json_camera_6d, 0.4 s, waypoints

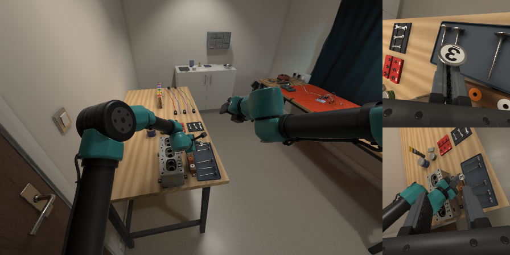R 150 -63 611, -32 4 95, 89 35 28, 45. L 25 98 901, 44 14 89, 22 94 -25, 5. Camera 737, 0 -81 -59
{"right": {"position": [0.150, -0.063, 0.611], "rotation": [0.325, -0.934, 0.146, 0.891, 0.354, 0.283], "gripper": 0.045}, "left": {"position": [0.025, 0.098, 0.901], "rotation": [0.869, -0.307, -0.388, 0.219, 0.942, -0.254], "gripper": 0.005}}

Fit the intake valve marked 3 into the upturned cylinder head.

{"right": {"position": [0.080, -0.038, 0.661], "rotation": [-0.051, -0.989, 0.142, 0.932, 0.004, 0.361], "gripper": 0.045}, "left": {"position": [-0.008, 0.080, 0.874], "rotation": [0.594, -0.422, -0.685, 0.220, 0.904, -0.366], "gripper": 0.000}}
